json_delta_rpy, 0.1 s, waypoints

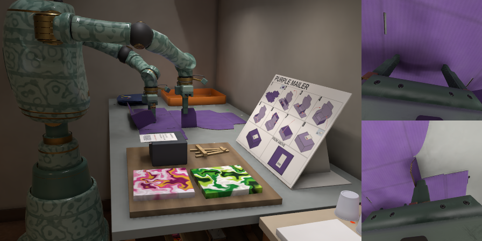R 567 -118 901, 1 0 -100, 1 -100 0, 0. L 436 45 835, 1 0 -100, 1 -100 0, 109. Base. Camera 264 -1495 1237, 19 95 -26, 98 -20 1

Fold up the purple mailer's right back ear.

{"right": {"position": {"x": 0.2, "y": 41.9, "z": -35.7}, "rotation": {"roll": 0.2, "pitch": -0.1, "yaw": 0.0}}, "left": {"position": {"x": 0.2, "y": -0.3, "z": -9.4}, "rotation": {"roll": 0.6, "pitch": 0.1, "yaw": -0.1}, "grip": 1.00}, "base": {"forward": 0.0, "left": 0.4, "turn_left": 0.0}}
